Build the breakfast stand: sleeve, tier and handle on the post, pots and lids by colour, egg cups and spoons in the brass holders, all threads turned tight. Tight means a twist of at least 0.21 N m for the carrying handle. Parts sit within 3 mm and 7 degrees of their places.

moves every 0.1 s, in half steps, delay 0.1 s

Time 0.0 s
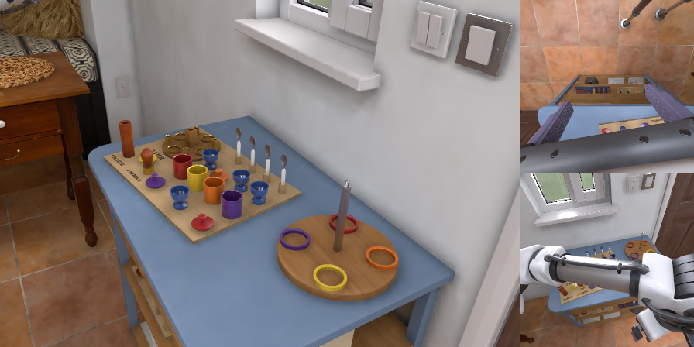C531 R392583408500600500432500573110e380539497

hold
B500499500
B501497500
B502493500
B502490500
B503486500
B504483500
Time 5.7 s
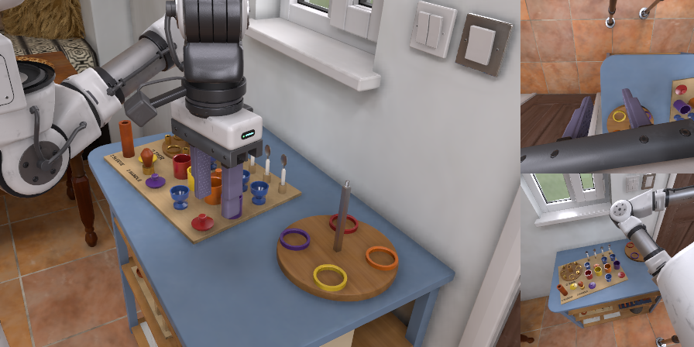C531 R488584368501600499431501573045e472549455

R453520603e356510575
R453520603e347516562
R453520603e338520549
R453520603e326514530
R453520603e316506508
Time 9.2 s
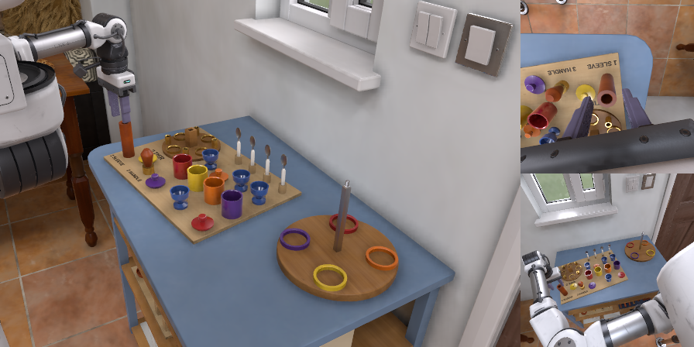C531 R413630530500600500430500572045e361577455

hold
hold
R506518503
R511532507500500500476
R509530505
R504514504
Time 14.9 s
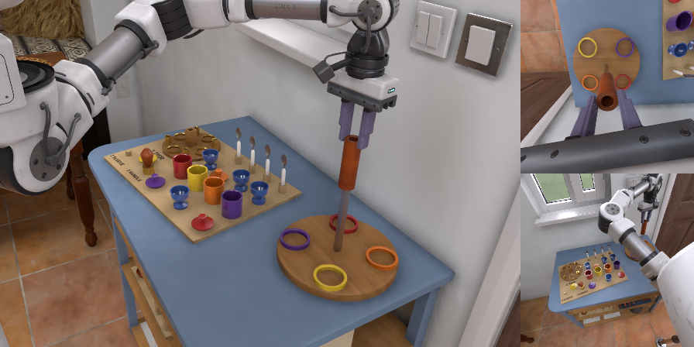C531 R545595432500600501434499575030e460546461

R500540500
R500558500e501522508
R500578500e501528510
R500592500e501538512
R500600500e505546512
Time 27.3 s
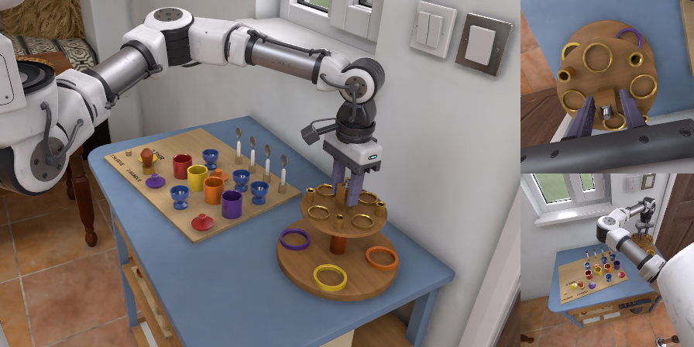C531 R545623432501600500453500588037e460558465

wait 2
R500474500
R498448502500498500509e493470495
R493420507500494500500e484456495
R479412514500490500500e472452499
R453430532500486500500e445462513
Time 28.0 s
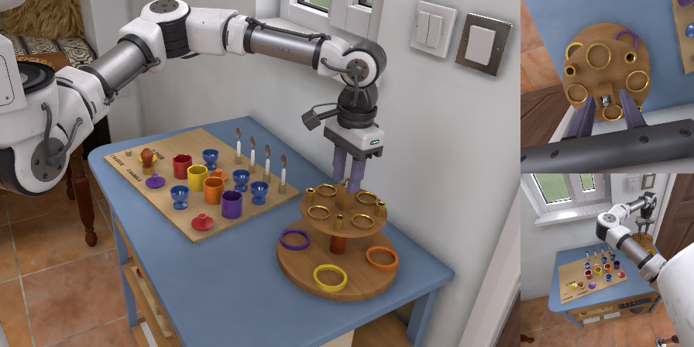C531 R544611432501600500450501587037e457550464

R424460553500482500500e418474525
R411488562500480500500e402486531
R409504562498480500500e400494527
R409516562498480502500
R409520564500480502500
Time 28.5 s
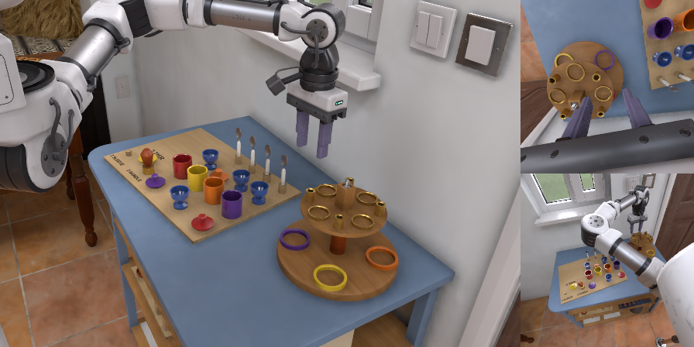C531 R524605446501600500437501578046e433547471

R409524564500480502500e401508513
R411524562500482500500e402504505
R411526562500482500500
R411526562500480500500
R411526562500480502500e407510490
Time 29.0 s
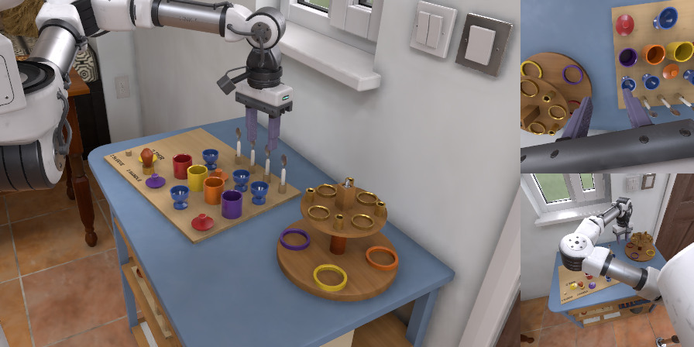C531 R501611462501600500424501566046e407550472

R411524562500480502500
R411524562500480502500
R409526562500480500500e416514477
R409526562500480500500e419512473
R411524562500480500500e427514472
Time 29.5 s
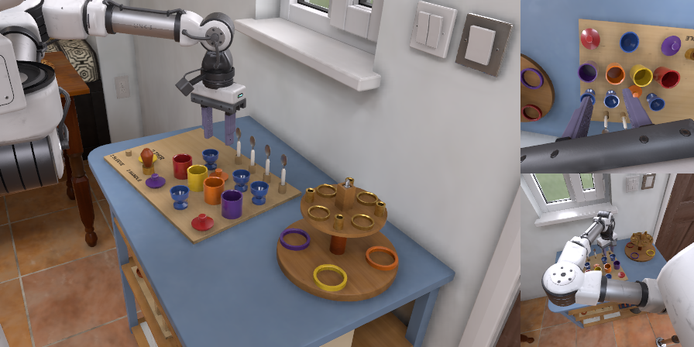C531 R480617477501600500415501552046e389553468

R411526562500480502500e433516472
R411526562500480502500e439514471
R411526562500480500500e443516471
R411528562502482500500e447518471
R411534562502482500500e453518472
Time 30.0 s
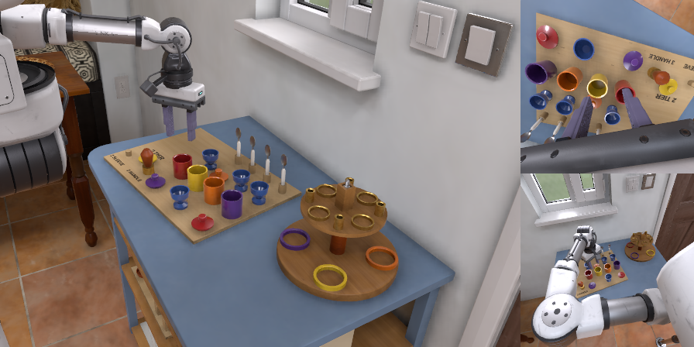C531 R454624494501600500406501534046e368558458

R415536558500480502500
R424540553500482502500
R440544544500484500500
R460542528500490500500
R479534514500494500500
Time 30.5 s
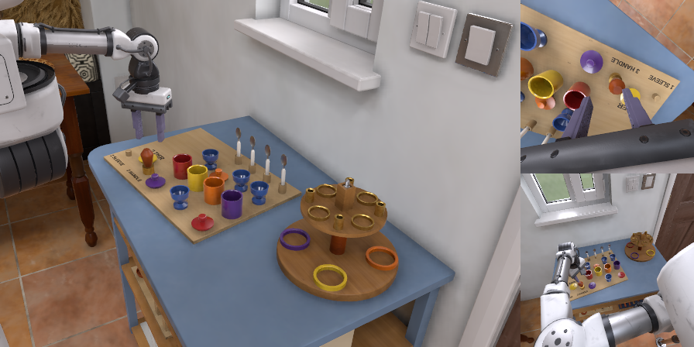C531 R434635508501600500402501519046e361565454

R493518507
R498506502
Re502490500
hold
hold
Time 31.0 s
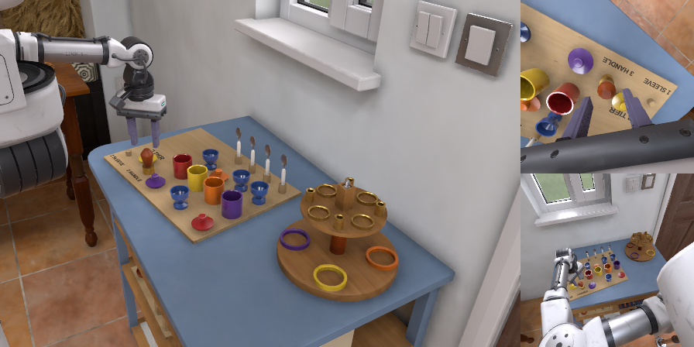C531 R433638509501600500402501518046e361565454

hold
hold
R500518500
R500536500
R500556500
R500562500
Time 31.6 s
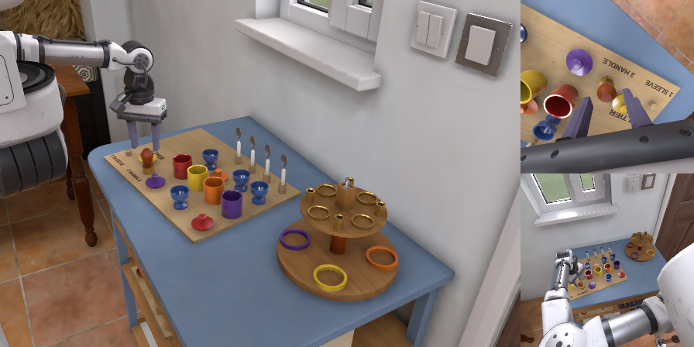C531 R433642509501600500402501518046e361567454

R500558500
R500546500502500500476e502518504
R500528500
R502514498
R500506500
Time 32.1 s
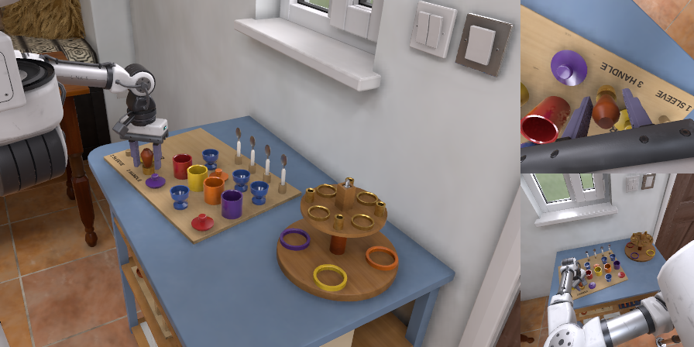C531 R433655509501600501402500518046e362574456

hold
hold
hold
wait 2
R504472498500496500500
R511444493500492500500
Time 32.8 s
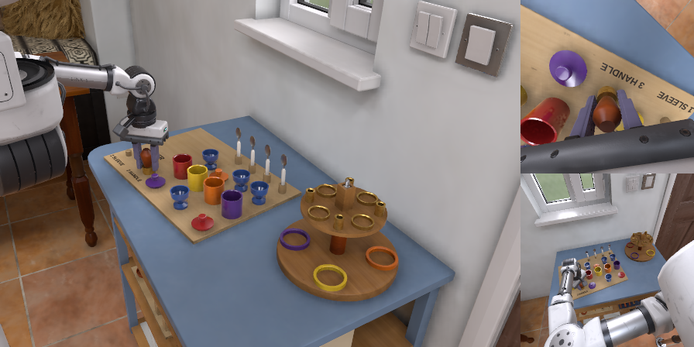C531 R433655509501600501402500518031e361573455

R534424477500488500500e510456503
R555420461498484500500e519452508
R574426449498482500500e529456515
R583438442500482500500e538462521
R589452438500482500500e546468526
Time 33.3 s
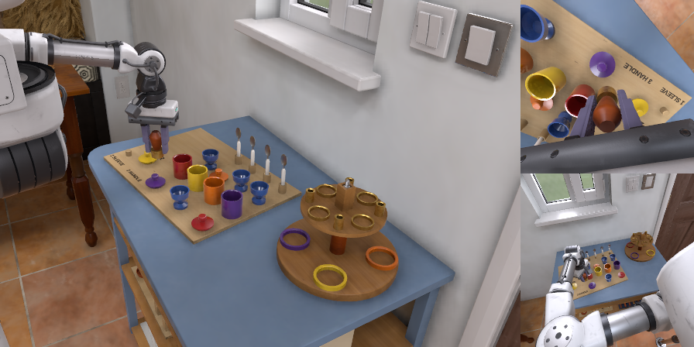C531 R445636500500600501400500505031e367562458

R591456436500482500500e553470527
R593460435498482500500e559472529
R593464435500482500500e569474530
R595464435500482500500e575474529
R595464435500482498500e577474525
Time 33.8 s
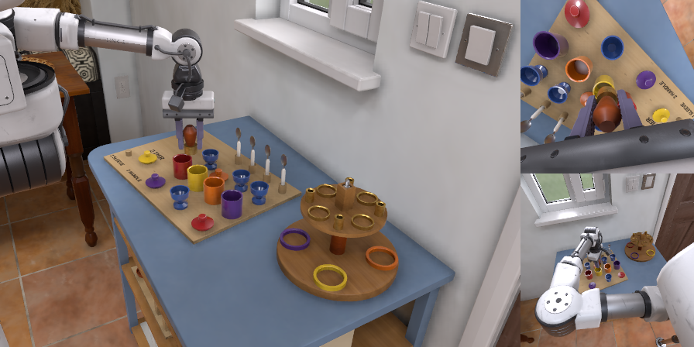C531 R469626484500600501401500489031e383555466

R593466435498482498500e582476523
R593466435500482498500e586474518
R593464435500482500500e592476516
R593464435500482500500e594492516
R593464435500482500500e596508516
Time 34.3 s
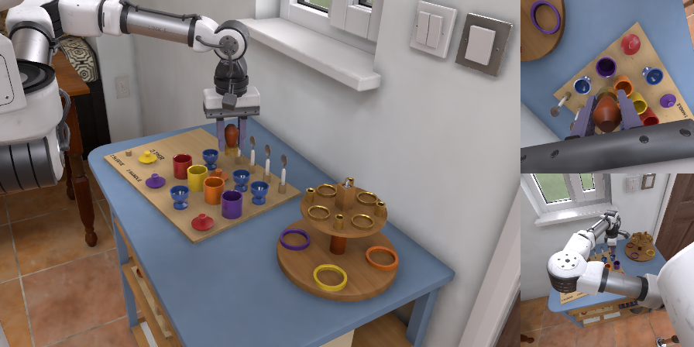C531 R494617467500600501404500473031e406549471

R595466435500480498500e599500507
R595464435500480498500e600484497
R593464435500482500500e604496495
R593466435500482500500e606508491
R595470435500482498500
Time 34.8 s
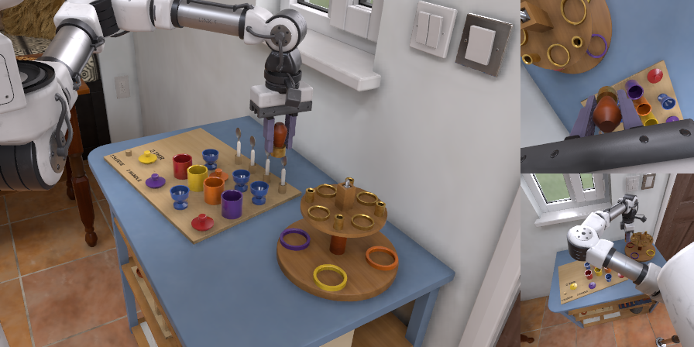C531 R518607450500600500410500457031e433549471

R595472435500482498500
R593478435500482500500
R585498440500484500500
R572516449500488498500e575504467
R544530472500492498500e543508482
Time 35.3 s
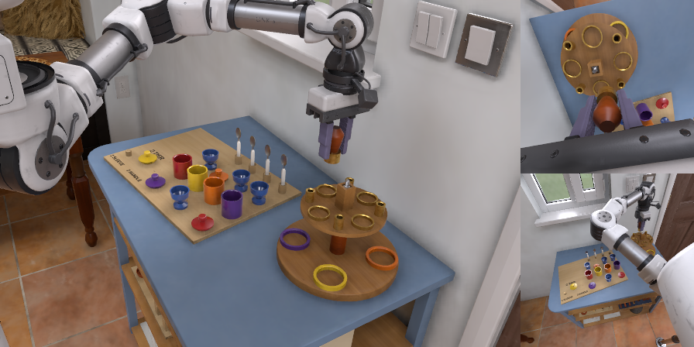C531 R542604434500600500418500443031e458549463

R515532491
R500522500
R498510502
hold
hold
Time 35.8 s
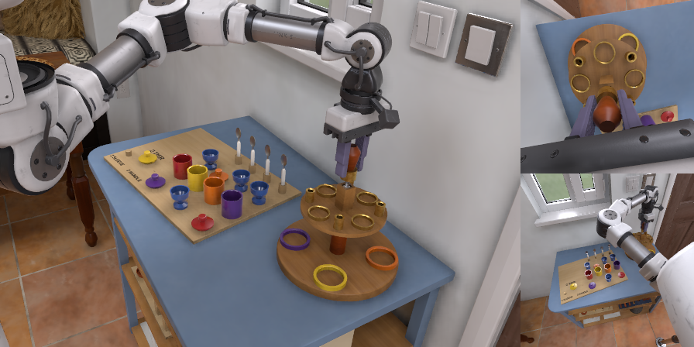C531 R546609432501600500419500441031e460551463

hold
R500500500
R500504500
R500506500
R500506500
R500506500
R500506500
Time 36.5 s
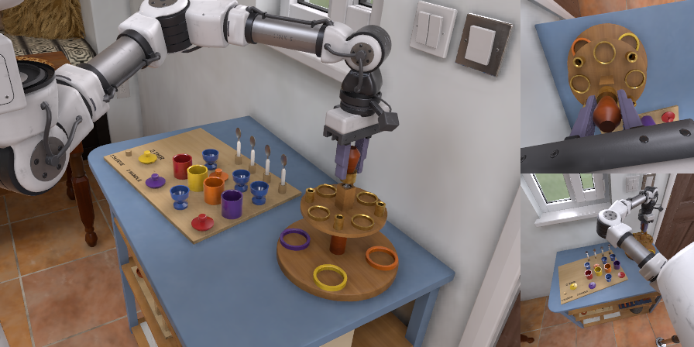C531 R546610432501600500419500441031e460552463

R500508500
R500508500
R500510500
R500508500
R500498500
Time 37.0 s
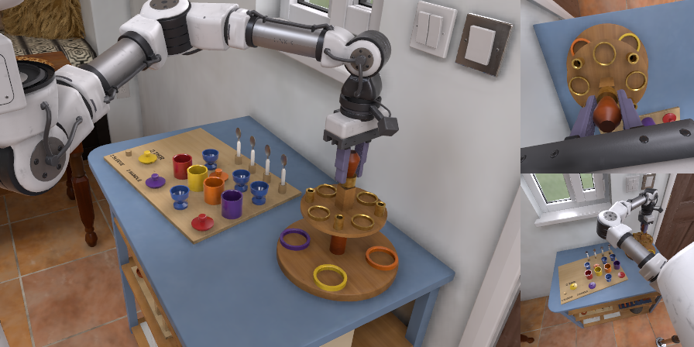C531 R546612432500600500419500441031e460552463

hold
hold
hold
hold
hold
R500500500500544500500
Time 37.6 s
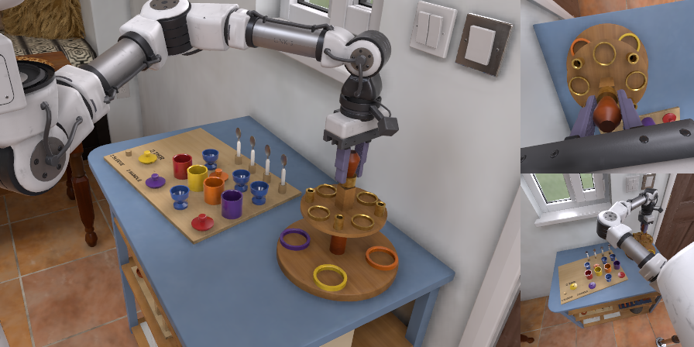C531 R546612432500600500419500441031e460553463

R500500500500588500500e502516504
R500500500500610500500
R500500500500610500500e502518504
R500500500500610500500
R500500500500610500500e500516504
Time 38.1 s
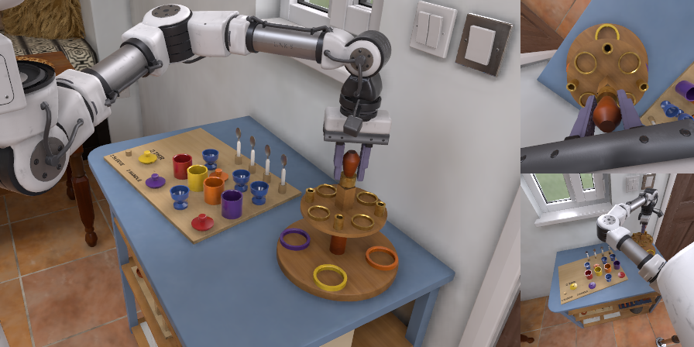C531 R546612432500600500403500526031e461558465

R500500500500612500500
R500500500500612500500e502514502
R500500500500610500500
R500500500500610500500e502514502
R500500500500610500500
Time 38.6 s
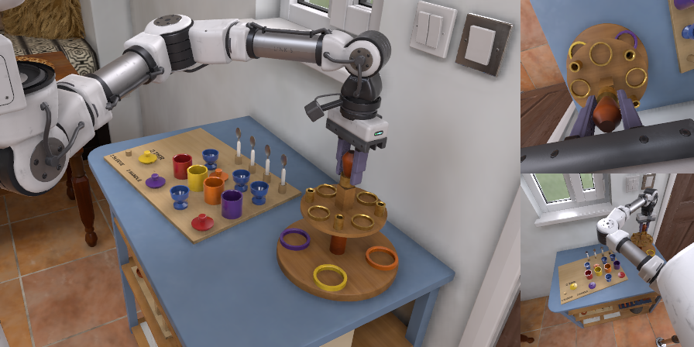C531 R546612432500600500468500595031e461562465

R500500500500610500500e500512502
R500500500500612500500
R500500500500612500500e504508500
R500500500500610500500
R500500500500610500500
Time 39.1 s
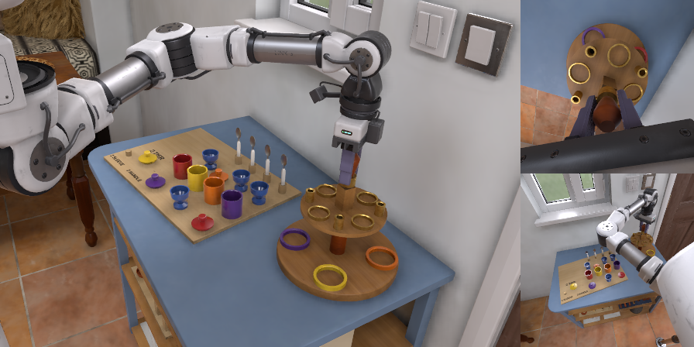C531 R546612432500600500562500578031e462565466

R500500500500610500500e504512500
R500500500500612500500
R500500500500612500500e502506500
R500500500500610500500
R500500500500610500500e502506500
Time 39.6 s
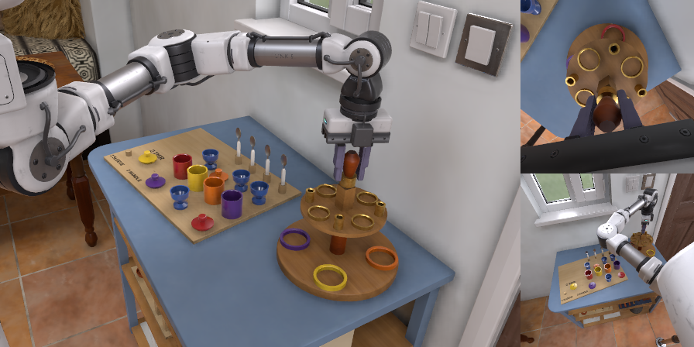C531 R546612432500600500600500491031e462568466

R500500500500610500500
R500500500500610500500e500502500
R500498500500612500500
R500498500500612500500
R500498500500606500500e502506500
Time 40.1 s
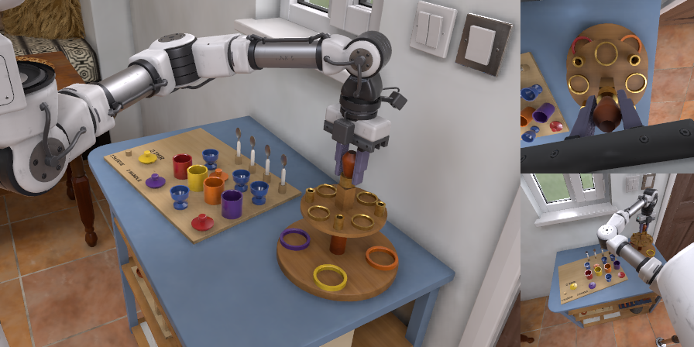C531 R546612432500600500547500412031e463570466

R500498500500580500500
R500498500500554500500
R500498500500540500500
R500498500500538500500
R500498500500536500500e498494500
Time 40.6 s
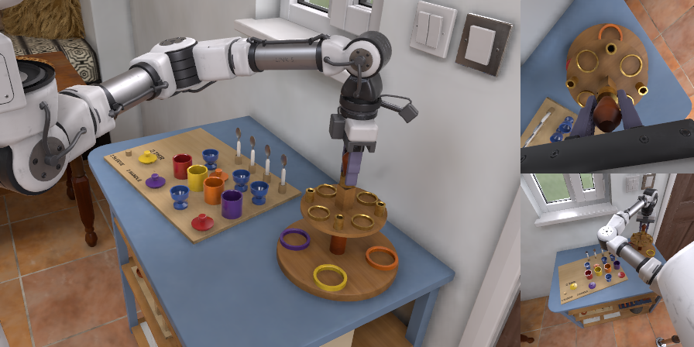C531 R546612432500600500496500400031e463571466

R500500500500534500512
R500500500500524500500
hold
hold
hold
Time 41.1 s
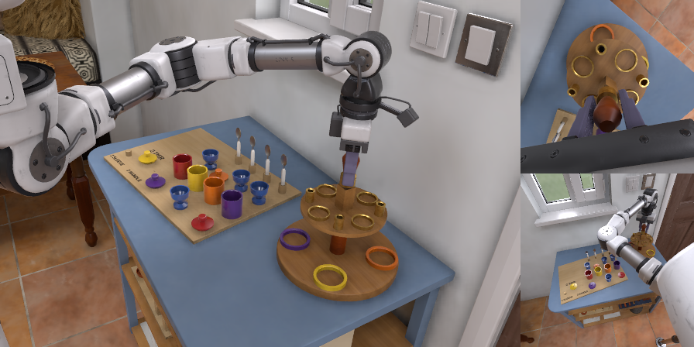C531 R546612432500600500479500402043e463571466

hold
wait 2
R500500500500456500500
R500500500500410500500e500496500
R500500500500388500500
R498500500500386500500e498490500
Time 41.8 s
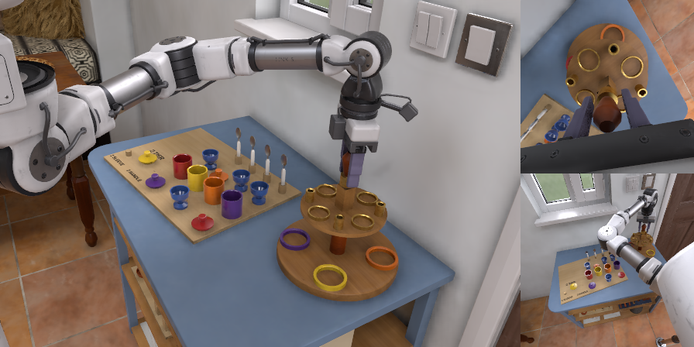C531 R546612432500600500529500404043e463570466

R498500500500384500500
R500500500500384500500e498490500
R500500500500386500500
R500500500500386500500e498490500
R500500500500386500500
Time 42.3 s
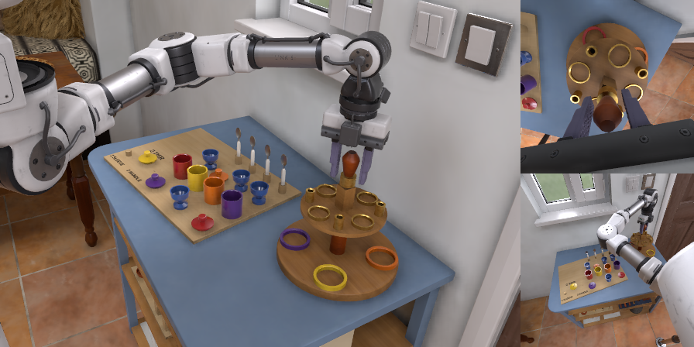C531 R546612432500600500597500475043e462569466

R500498502500386500500e502488498
R500500500500386500500
R500500500500384500500e500484498
R500500500500384500500
R500500502500386500500e500484498
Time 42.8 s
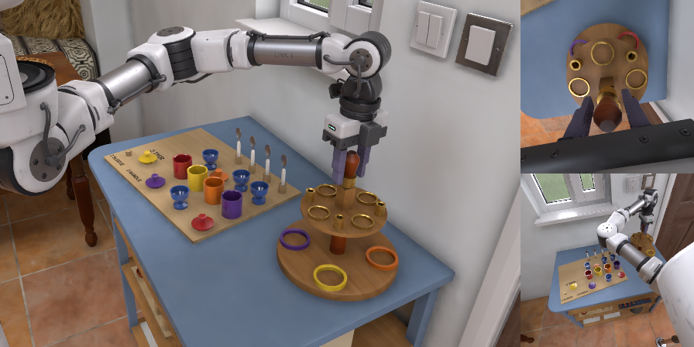C531 R546612432500600500571500570043e462566466

R500500500500386500500
R500500500500386500500
R500500500500386500500e498484498
R500500500500386500500
R500498500500384500500
